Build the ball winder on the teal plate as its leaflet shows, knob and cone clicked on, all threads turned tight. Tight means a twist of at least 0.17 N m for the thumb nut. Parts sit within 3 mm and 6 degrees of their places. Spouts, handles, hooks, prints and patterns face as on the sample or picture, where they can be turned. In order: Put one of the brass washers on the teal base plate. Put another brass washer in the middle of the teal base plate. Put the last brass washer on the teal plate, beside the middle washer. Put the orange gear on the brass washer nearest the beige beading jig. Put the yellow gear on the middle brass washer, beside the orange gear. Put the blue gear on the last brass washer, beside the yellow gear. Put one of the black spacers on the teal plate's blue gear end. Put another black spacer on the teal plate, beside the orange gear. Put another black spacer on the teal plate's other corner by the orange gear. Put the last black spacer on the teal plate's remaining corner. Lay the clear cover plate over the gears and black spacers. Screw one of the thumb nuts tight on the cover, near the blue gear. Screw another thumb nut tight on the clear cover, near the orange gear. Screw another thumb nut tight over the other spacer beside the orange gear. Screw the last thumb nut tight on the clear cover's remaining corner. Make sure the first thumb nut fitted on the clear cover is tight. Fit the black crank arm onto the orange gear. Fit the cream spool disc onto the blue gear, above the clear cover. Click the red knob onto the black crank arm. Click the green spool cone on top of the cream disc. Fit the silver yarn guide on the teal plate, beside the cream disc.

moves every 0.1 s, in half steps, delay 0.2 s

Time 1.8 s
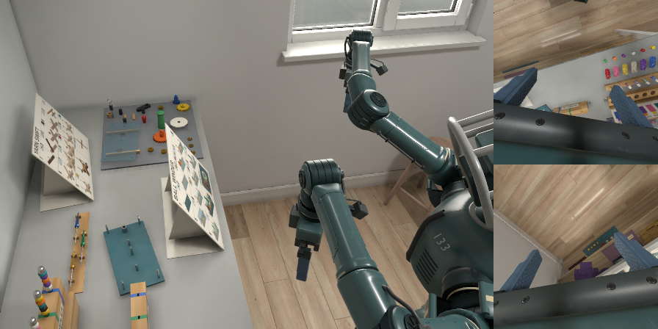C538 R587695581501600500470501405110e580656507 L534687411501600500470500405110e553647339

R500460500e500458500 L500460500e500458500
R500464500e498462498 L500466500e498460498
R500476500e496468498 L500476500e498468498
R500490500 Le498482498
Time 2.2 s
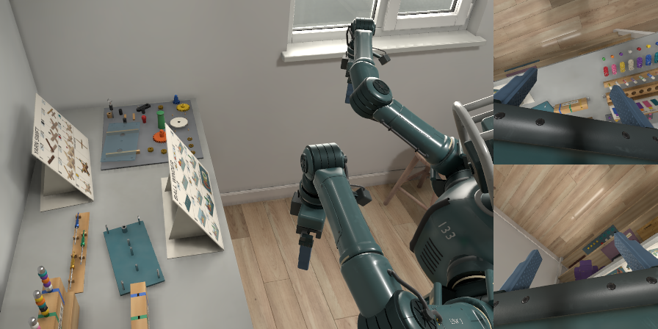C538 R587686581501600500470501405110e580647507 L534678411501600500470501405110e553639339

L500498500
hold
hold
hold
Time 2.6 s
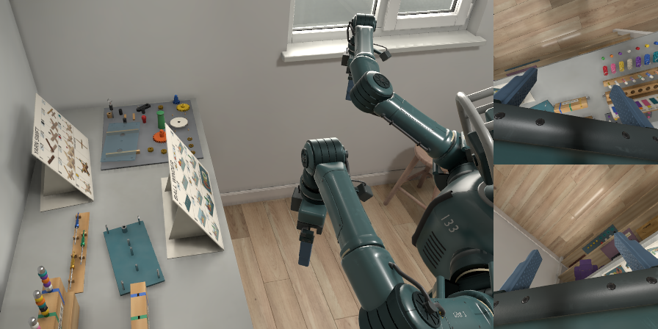C538 R587684581501600500470501405110e580643507 L534676411501600500470500405110e552634339

R513500517505500488460
R529502538510498473460
R546504559515496457460
R557500568517496447460
R559492570518496441460
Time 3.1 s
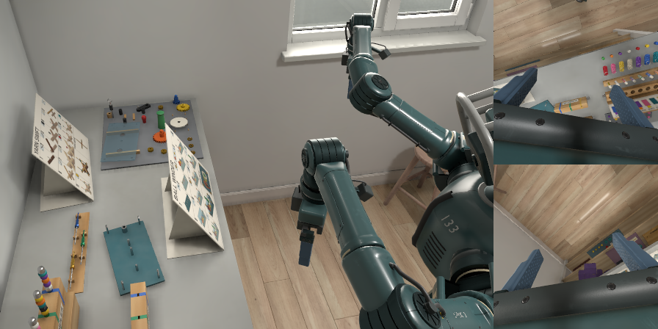C538 R590684584510599504471507405101e579645508 L534676411501600500470501405110e552634339

R554484567518494439460
R550476559516492437466
R544472553514492437500
R535466548514494437500
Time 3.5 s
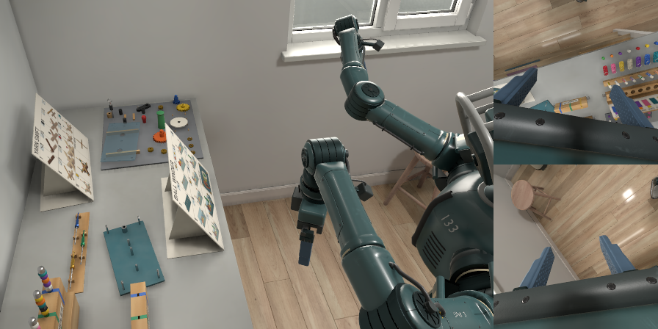C538 R601683599548586516482528406065e579657517 L534676411501600500470501405110e552634339

R529462544512494437500
R521458539512494437500
R514456533510494437500
R504454528508494435500
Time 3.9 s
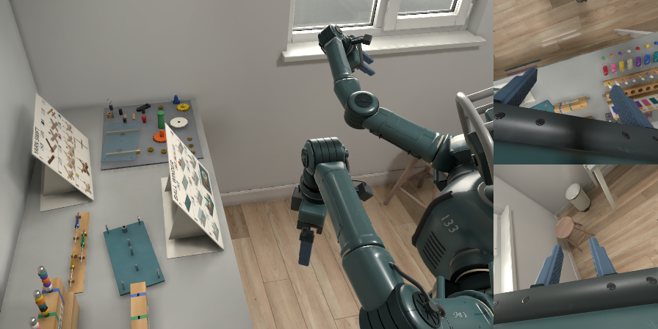C538 R609676609580554526503540409040e581668524 L534676411501600500470501405110e552634339

R496454524508496435500
R487456521508496435500
R481456517506498437500
R471458512506500437500
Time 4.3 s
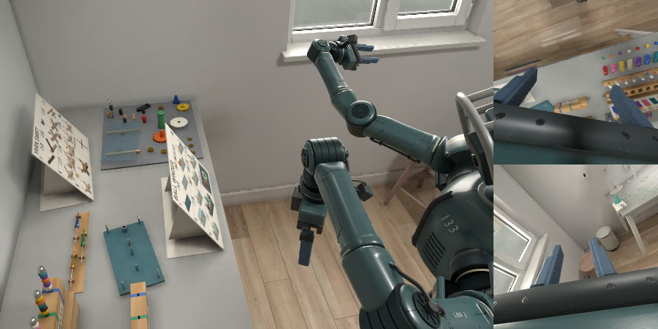C538 R610667615594511532525539412040e584678529 L534676411501600500470501405110e552634339

R464460508506500435500
R456464505506500435500
R450468501508502435500
R444474498508504437500
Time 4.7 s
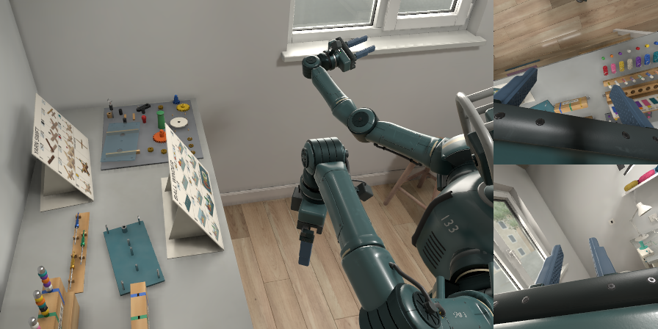C538 R605658618589467532542527413040e589687533 L534676411501600500470501405110e552634339

R439480494510506437500
R433486490510506437500
R429492487512506437500
R425500483514508437500
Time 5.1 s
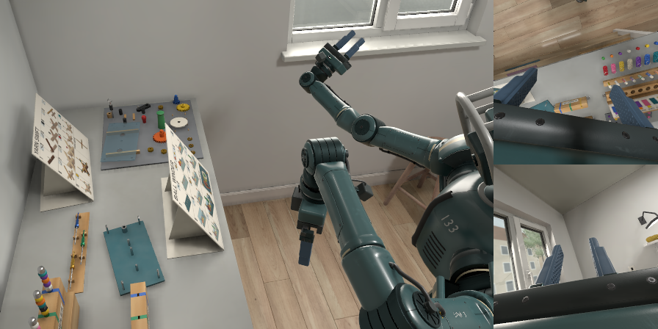C538 R593653617565429528549511413040e595693537 L534676411501600500470501405110e552634339

R422506479516508437500
R422514477516508439500
R420522473518508439500
R420532469522510440500
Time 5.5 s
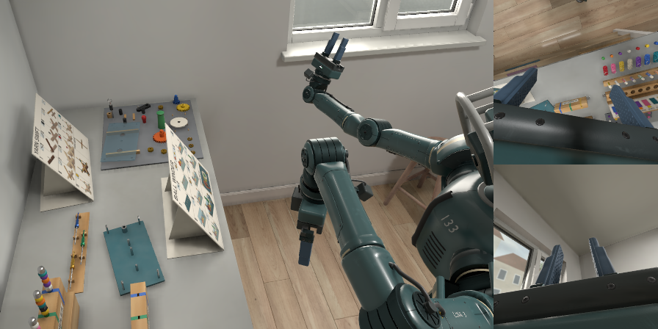C538 R578653614528405517546497411040e600698540 L534676411501600500470501405110e552634339

R422540467526510440500
R426546467526508442500
R428554465528508444500
R429562460532506444500
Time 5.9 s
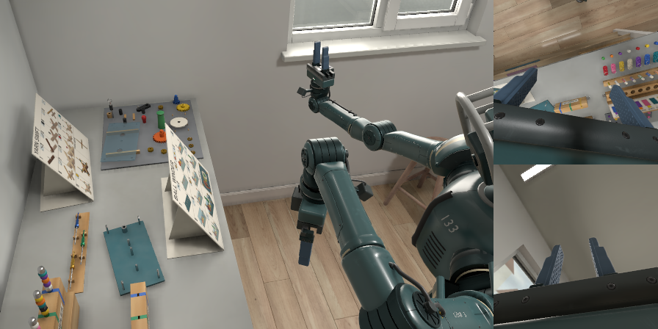C538 R561659608485401502537493407040e605701542 L534676411501600500470501405110e552634339

R435568460535506446500
R443576460537504448500
R449580459539502447500
R457584461541500449500
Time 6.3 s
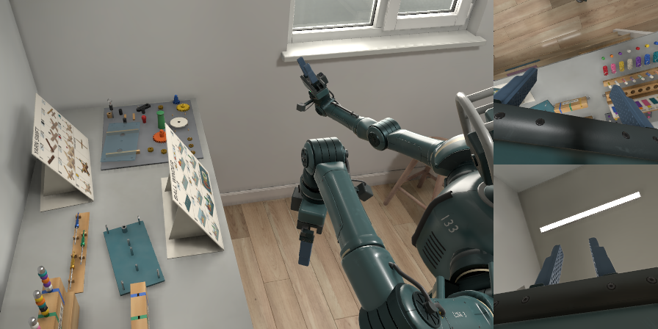C538 R547672600447417483531500405040e609701544 L534676411501600500470501405110e552634339

R463588462541500451500
R474592466543498453500
R480596465545494453500
R490594471547492455500
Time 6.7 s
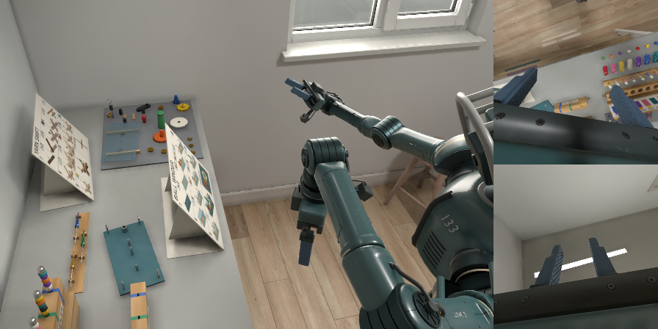C538 R538689592422449464533515407040e613701546 L534676411501600500470501405110e552634339

R498594474547490457500
R509594479547490459500
R515594485547488459500
R524592492550484461500
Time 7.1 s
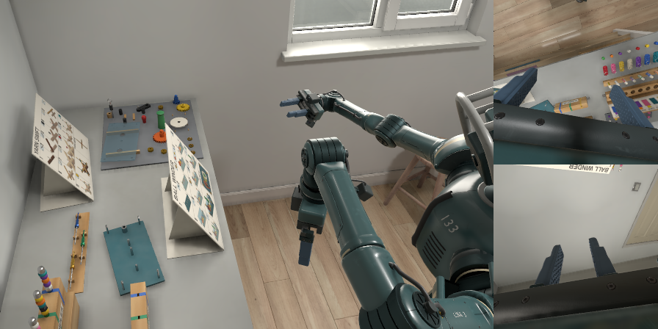C538 R536710586414491449546532417040e615700547 L534676411501600500470501405110e552634339

R532586498550482463500
R540582505550482463500
R547580513548480461500
R554574523548480463500
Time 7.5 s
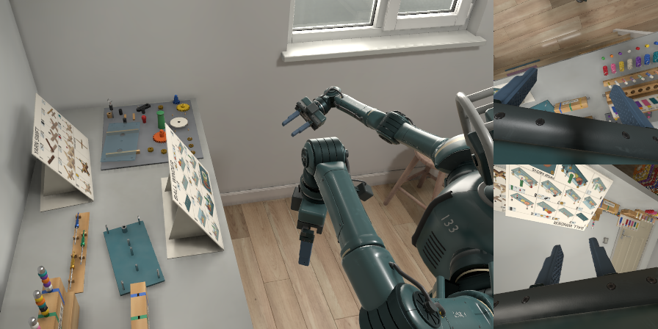C538 R541728584424534445565542436040e617699549 L534676411501600500470501405110e552634339

R556568528548478465500
R565562538550478465500e514500507
R569552546548476463500e514496503
R576546555548476463500
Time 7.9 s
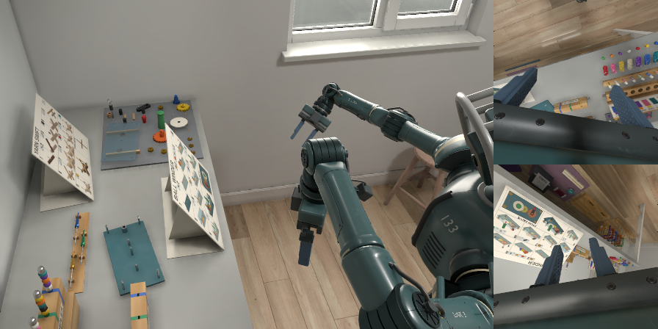C538 R552744588446570453584539462040e620697550 L534676411501600500470501405110e552634339

R578540563548476463500
R583532571548476465500
R585524573546476465500
R572516563536480472500
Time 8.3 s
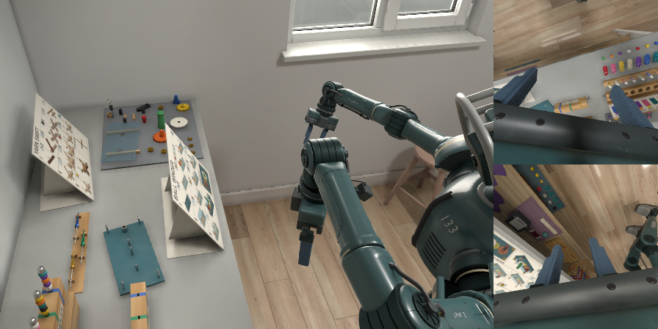C538 R567754599476593474597522489040e623696552 L534676411501600500470501405110e552634339

R553510547527486478500
R528504526
R509500509506498496500
hold
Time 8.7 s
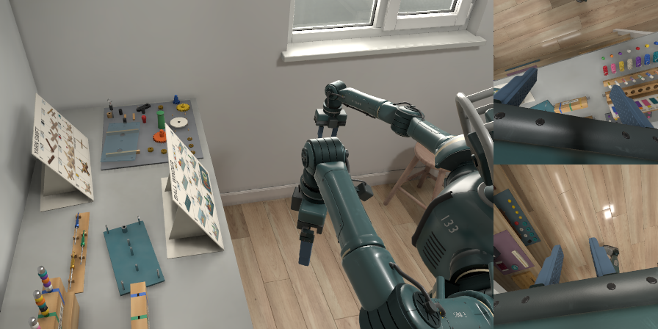C538 R583757611498600498600502507040e628695553 L534676411501600500470501405110e552634339

hold
hold
R502498502500498500500
R509488509504494500500
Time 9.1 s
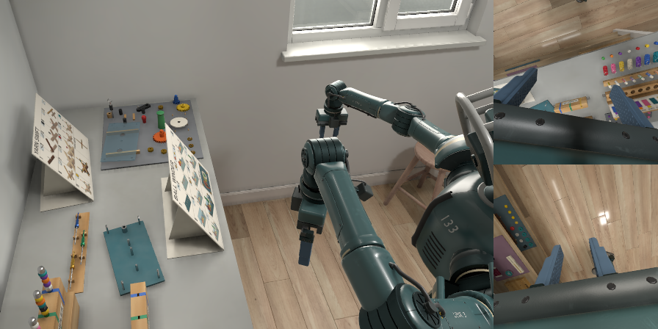C538 R584757613500600500600500508040e629694553 L534676411501600500470501405110e552634339

R517476519508490499500
R526464528512484499500
R534456534514478499500
R546448537518472497500e555466512
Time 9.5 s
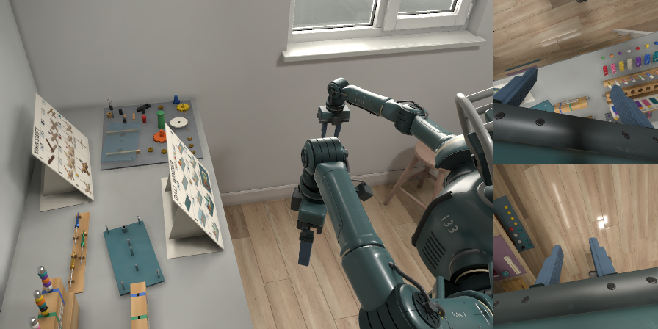C538 R586754615501600504599499514040e631693554 L534676411501600500470501405110e552634339

R558444536520466493500e567458510
R572444531519464489500e576458505
R584448525517460487500e580462503
R595456516513458485500e590462496
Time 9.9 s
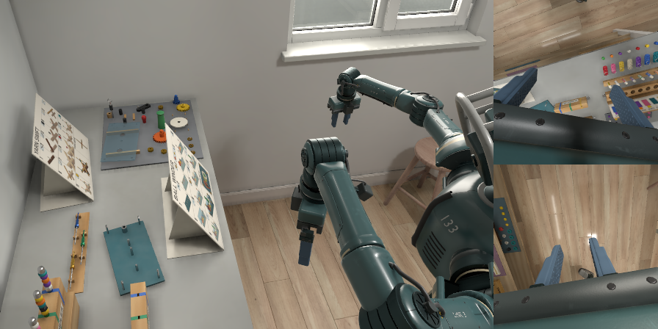C538 R597743623502599517594492534040e641687556 L534676411501600500470501405110e552634339

R604468503509458483500
R611484487507458480500
R616498470501456480500e606468469
R617512452495456482500e606480459
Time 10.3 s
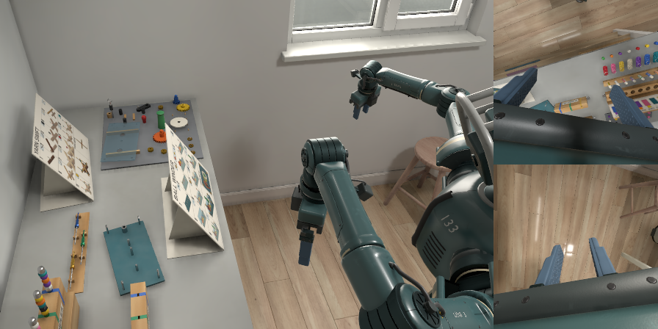C538 R617735625507596527578478559040e660679555 L534676411501600500470501405110e552634339

R614528435489458485500e605492449
R609540421485462487500e598490442
R598548407481464489500e588492438
R584552398480466493500e578498437
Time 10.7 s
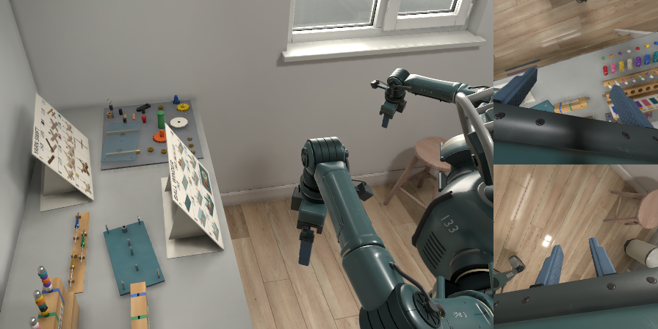C538 R641738613510596525552473581040e682674546 L534676411501600500470501405110e552634339

R569554393480468499500e572508435
R553550392480470503500e562508436
R539546397480474505500e552512441
R528540406482478505500e541512447
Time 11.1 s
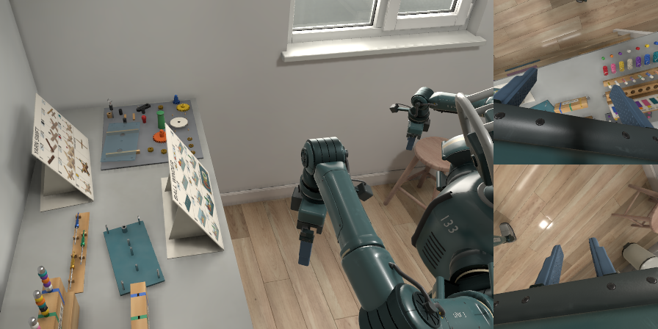C538 R658749592508599514530484594040e699674533 L534676411501600500470501405110e552634339

R515530419484482507500e531510456
R510526433486488507500e524512464
R505514456490492507500e516508475
R502508476
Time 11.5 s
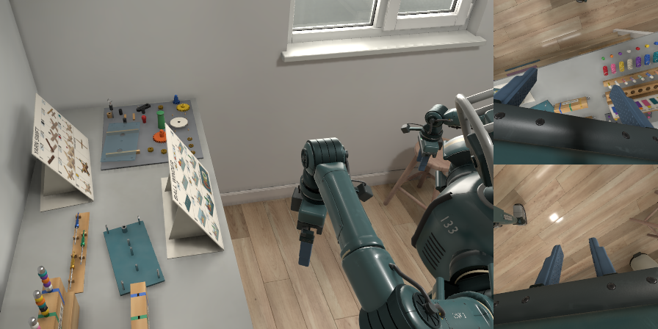C538 R663757573502600503516497599040e709676521 L534676411501600500470501405110e552635339

R499504492498498500500
hold
R500500500
hold
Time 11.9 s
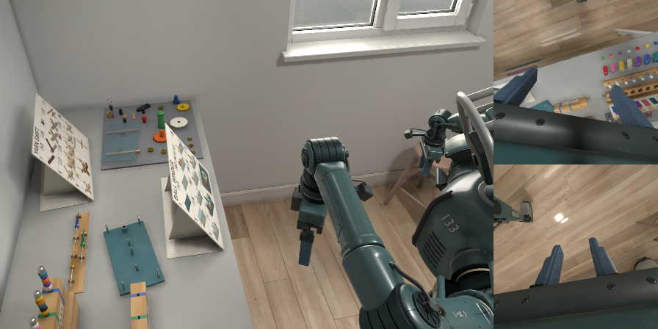C538 R663758568500600500513500599040e711677518 L534676411501600500470500405110e552634339

hold
B501498502
B502496505
R500500502 B503493508
B504490511
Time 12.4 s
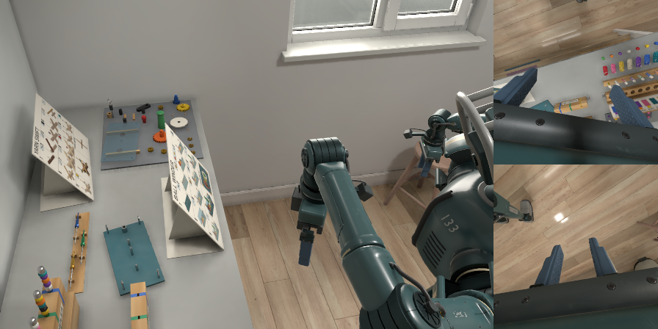C538 R663758568500600500513500599040e711676518 L534676411501600500471501404110e552634339

B505487515
B506485518
B508483521
B509480524
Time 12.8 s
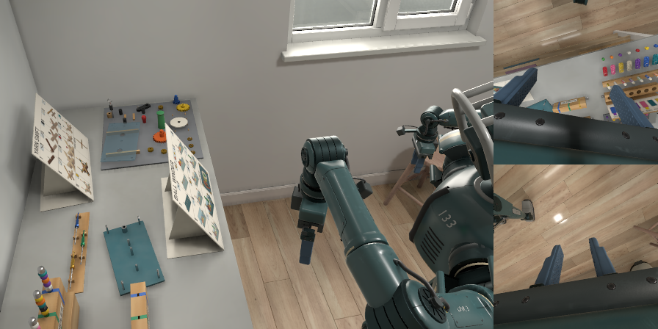C538 R657758574500600500509500600040e707676525 L534676412501600500474501403110e555634341

B510477527
B511475530
B512473532
B513471535
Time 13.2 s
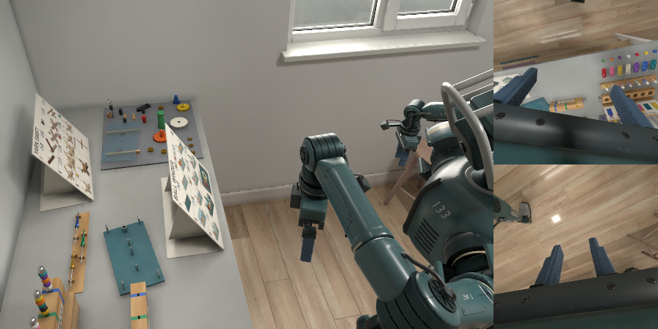C538 R645758584500600500502500600040e699676538 L534676414501600500481501402110e559634344

B514469537
B515468540
B515466541
B516465543
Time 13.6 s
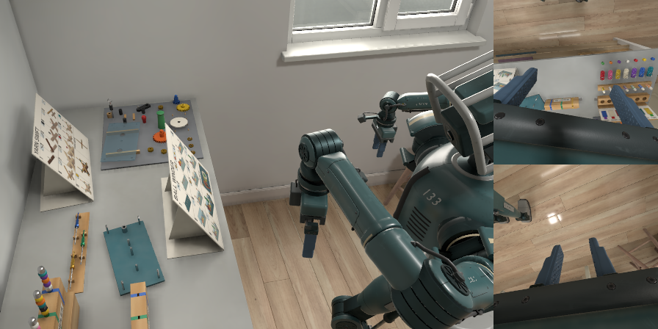C538 R626758598500600500492500600040e685676556 L533676417501600501491501400110e566634349

B517463544
B517462546
B518461547
B518460548
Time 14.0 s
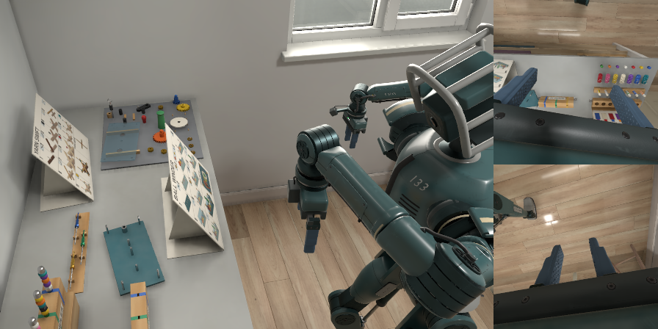C538 R601758611500600500479500598040e665676577 L532676420500600501504501400110e573634357

B519460549
B519460549
B519459549
B518459549
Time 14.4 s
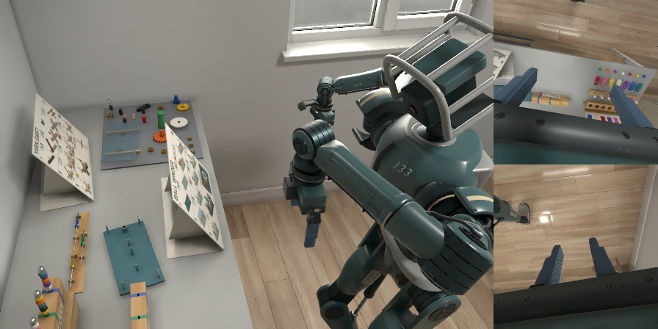C538 R572758622500600500466500594040e641676597 L531676423500600501518501402110e580634366

B518459549
B519460549
B519460548
B518461547
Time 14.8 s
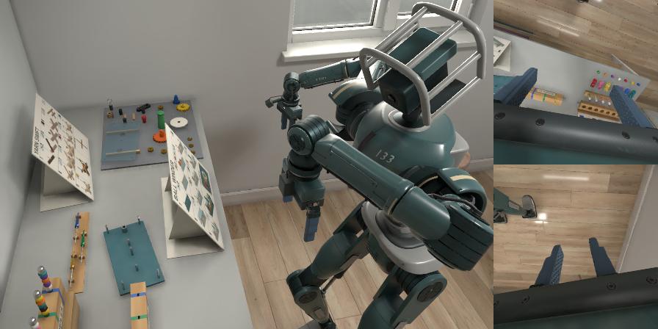C538 R541758629500600500453500588040e613676615 L529676426500600501532501405110e585634377

B517462546
B517463545
B516464543
B516466541
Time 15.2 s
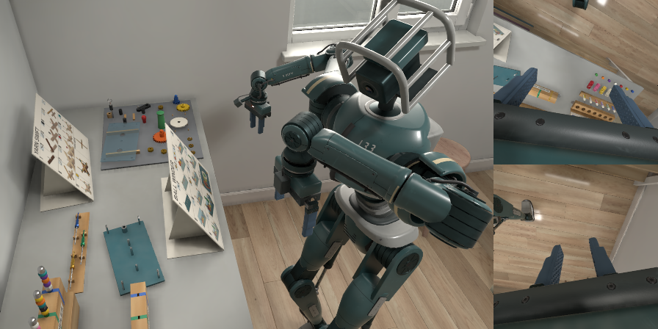C538 R511758632500600500441500581040e583676627 L526676429500600501544501410110e589634388

B515468540
B514469538
B513471535
B512473532
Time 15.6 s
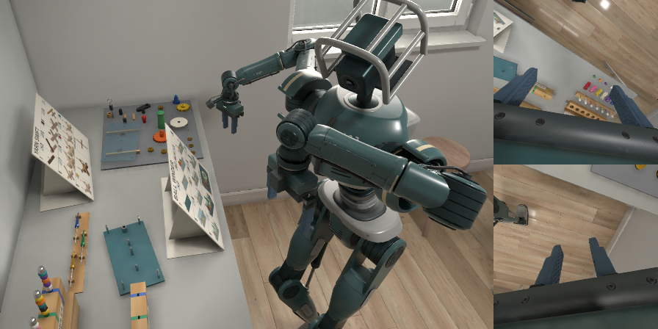C538 R484758630500600500432500573040e556676634 L524676431500600501555501416110e591634398

B511475530
B510477527
B509480524
B507482521
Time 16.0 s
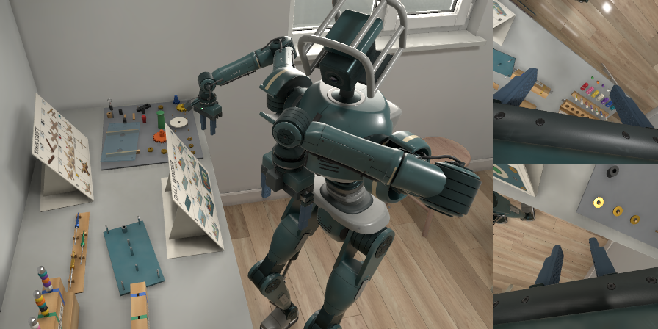C538 R464758627500600500425500566040e534676638 L522676432500600501562501422110e592634406

B506485519
B505487515
B505490512
B503493508
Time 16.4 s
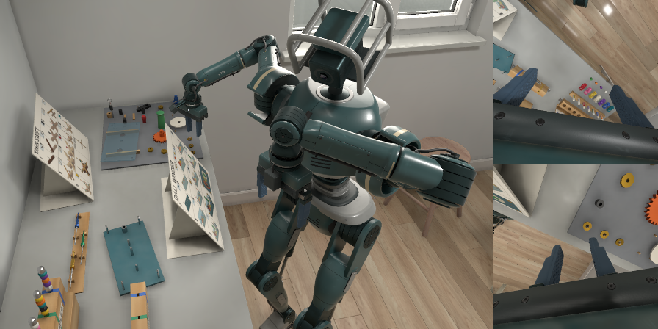C538 R451758624500600500421500562040e520676639 L521676433500600501567500426110e592634411

B502496505
hold
hold
hold
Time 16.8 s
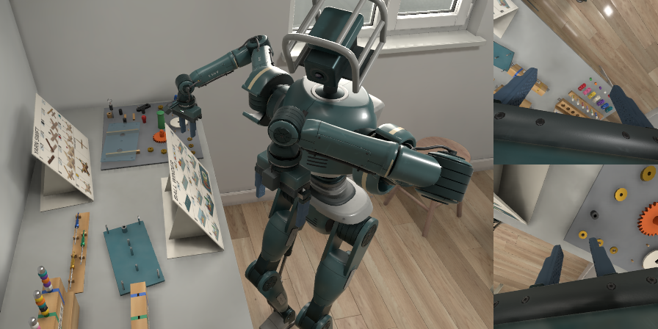C538 R446758623500600500420500560040e513676639 L520676433500600501569500427110e592634414

E492502
E472506
E442512
E409518
E379524
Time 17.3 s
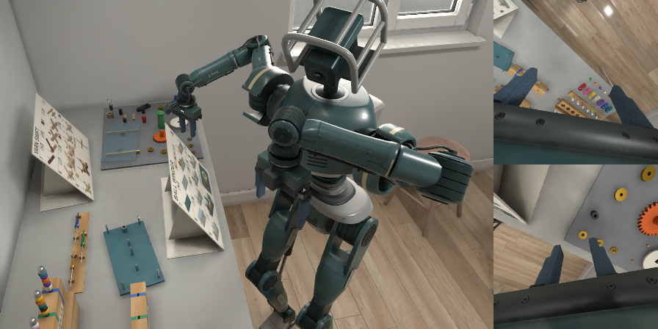C538 R446758623500600500420500560040e513676639 L520676433500600501569501427110e592634414

E357528
E344531
E342531
E350530
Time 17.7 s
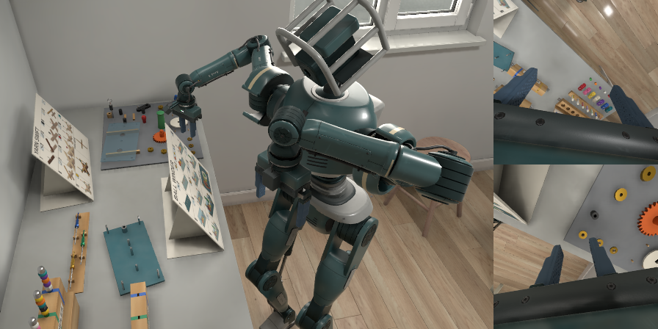C538 R446758623500600500420500560040e513676639 L520676433500600501569501427110e592634414

E368526
E395521
E429514
hold
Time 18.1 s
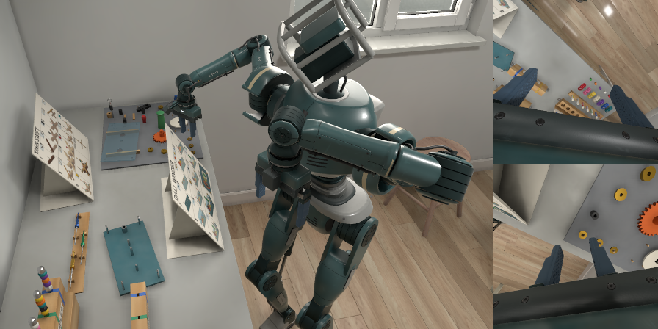C538 R446758623500600500420500560040e513676639 L520676433500600501569501427110e592634414

hold
hold
hold
hold
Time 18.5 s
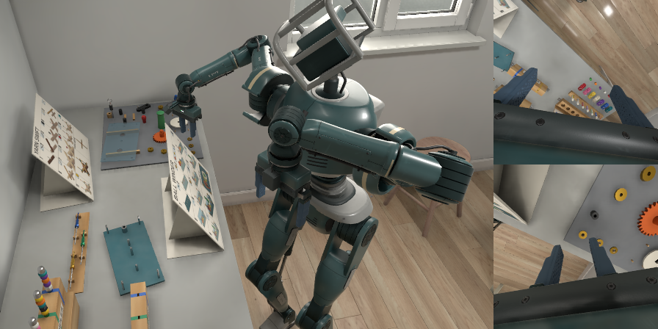C538 R446758623500600500420500560040e513676639 L520676433500600501569501427110e592634414

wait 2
R495518521500494500500 L519500488
R493538543500486500500 L539500474500498500500
R490552557500480500500 L558500463500496500500
R489554560500478500500e487526499 L568500459500496500500
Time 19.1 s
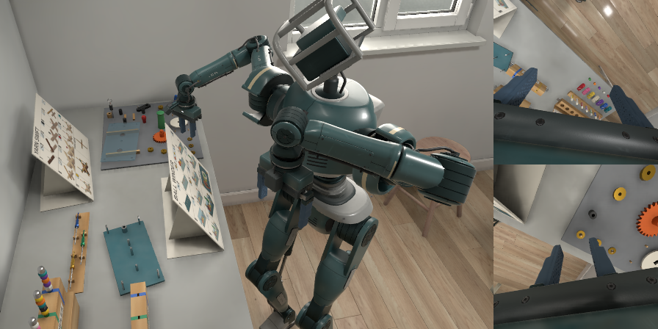C538 R446761626500600500419500558040e513677639 L522676431500600501569501427110e593635413

R491550549501484502500 L565500458500496500500
R495538532501490502500 L558500463e558522499
R497520514500494500500 L545500472499498498500
L533500479499498498500
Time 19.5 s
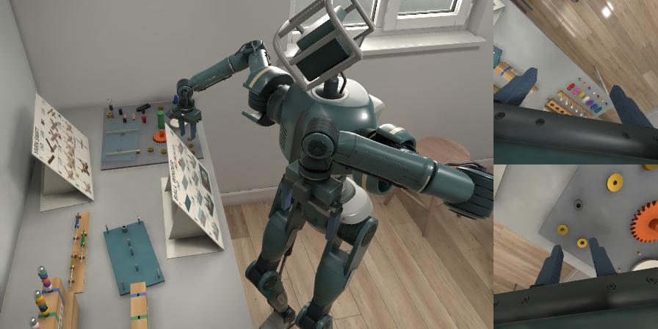C538 R444772636500600500412500547040e510681639 L535676423500600501571501429110e606641411

L517500489
R500500500
hold
hold
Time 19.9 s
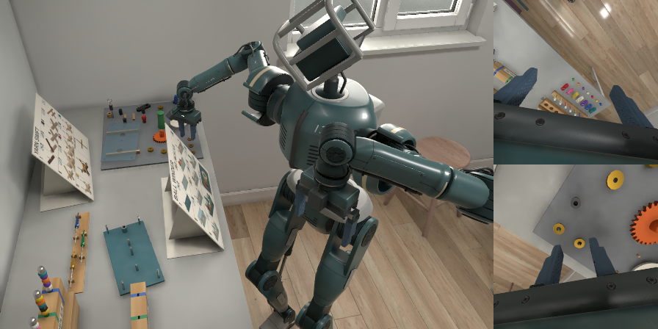C538 R444773637500600500411500545040e509682639 L541676419500600501571500430110e613644411

R502512506
R505524513
R506534517502500499500
R505534518
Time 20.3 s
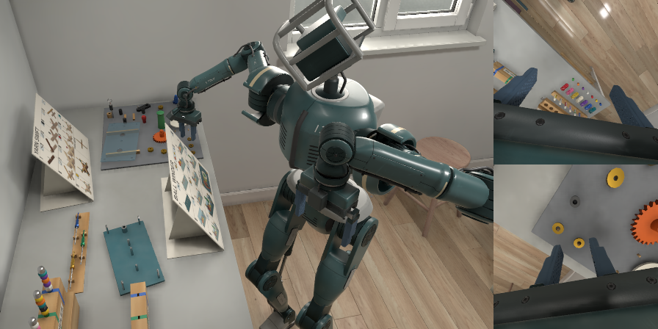C538 R444775638500600500411500545040e509682639 L541676419500600501571500430110e613644411

R504534516e495518498
R504534516e497522497
R504534509e497518497
R501530504502500499500e490514497
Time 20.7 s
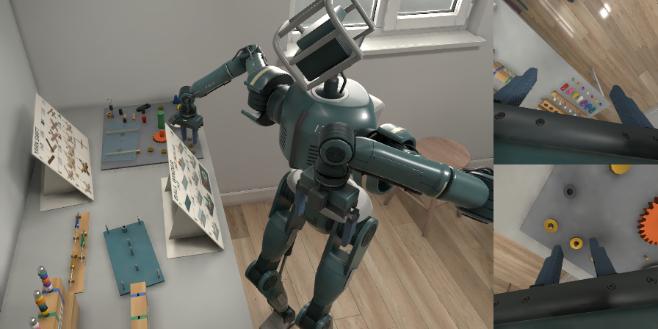C538 R446782642501600500411500545040e507685639 L541676420500600501571500430110e613644411

R500524500
R500516500
hold
R500506500
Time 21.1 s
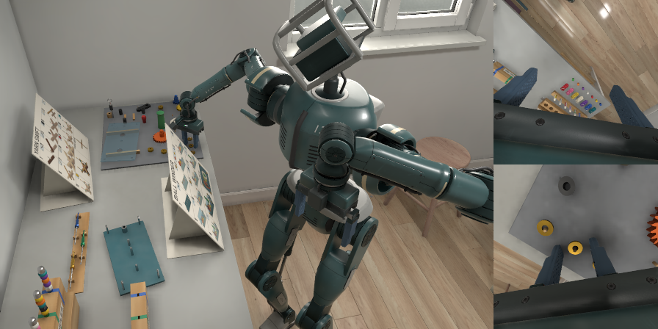C538 R446788643501600501411500545040e506689638 L541676419500600501571500430110e613644411

hold
R500506500500500500460
hold
hold
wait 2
